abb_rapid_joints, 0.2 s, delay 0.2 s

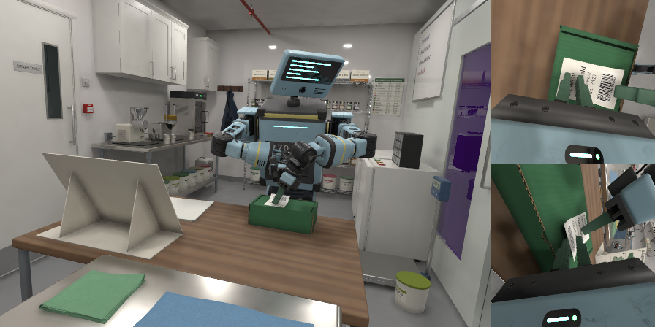R joints 96 10 -102 112 16 -95 17, 493 27 964, 85 4 -52, 53 -3 85, 13. L joints 102 19 -90 69 102 -67 -46, 579 23 956, 0 -43 -91, -100 5 -2, 12. Torso joints 466. Base. Camera 1659 198 1280, -95 -26 -17, -27 96 4
T_ROB_R: MoveAbsJ [96.2,10.1,-102.5,111.8,16.2,-95.3,16.8], vmax, fine, tool0;
T_ROB_R: g_MoveTo 13.0;
T_ROB_L: MoveAbsJ [102.2,18.7,-90.0,69.4,101.9,-66.8,-46.4], vmax, fine, tool0;
T_ROB_L: g_MoveTo 11.8;
Set_torso [466.5];
Set_base [0.0,0.0,0.0];

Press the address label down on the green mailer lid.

T_ROB_R: MoveAbsJ [96.5,8.8,-103.1,116.7,16.5,-100.9,19.2], vmax, fine, tool0;
T_ROB_L: MoveAbsJ [101.7,18.4,-90.5,69.0,101.3,-66.3,-46.5], vmax, fine, tool0;
T_ROB_L: g_MoveTo 11.7;
Set_torso [464.7];
Set_base [0.2,0.1,0.0];
